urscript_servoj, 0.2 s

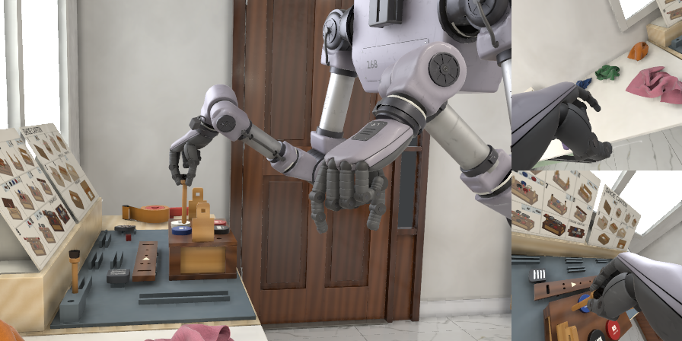R joints -2 11 123 -22 -101 54, 394 -401 256, 0 -1 -100, 50 -87 1, 13, tips 15 32 124, 22 59 125, 5 62 125, -12 43 56, -28 40 51. L joints -8 15 142 11 -96 12, 380 300 294, 0 0 -100, -100 0 0, 38, tips 15 -10 124, 24 -82 125, 5 -44 74, -11 -40 66, -27 -38 59. Torso joints 584. Base. Camera 770 857 438, -41 -90 -12, -91 41 2
servoj([-0.0287, 0.1934, 2.1408, -0.3879, -1.7697, 0.9397]) # right
rq_move(220) # right
set_thumb([0.015, 0.032, 0.124]) # right
set_index([0.022, 0.059, 0.125]) # right
set_middle([0.005, 0.062, 0.125]) # right
set_ring([-0.012, 0.043, 0.056]) # right
set_little([-0.028, 0.040, 0.051]) # right
servoj([-0.1396, 0.2680, 2.4867, 0.1896, -1.6781, 0.2108]) # left
rq_move(154) # left
set_thumb([0.015, -0.010, 0.124]) # left
set_index([0.024, -0.082, 0.125]) # left
set_middle([0.005, -0.044, 0.074]) # left
set_ring([-0.011, -0.040, 0.066]) # left
set_little([-0.027, -0.038, 0.059]) # left
set_torso([0.584])
set_base([0.000, 0.000, 0.0000])

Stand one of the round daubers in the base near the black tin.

servoj([-0.1311, 0.0923, 2.2040, -0.5318, -1.8027, 1.0204]) # right
rq_move(253) # right
set_thumb([0.017, 0.053, 0.117]) # right
set_index([0.021, 0.049, 0.121]) # right
set_middle([0.005, 0.053, 0.121]) # right
set_little([-0.027, 0.040, 0.051]) # right
set_thumb([0.014, -0.010, 0.124]) # left
set_ring([-0.012, -0.040, 0.065]) # left
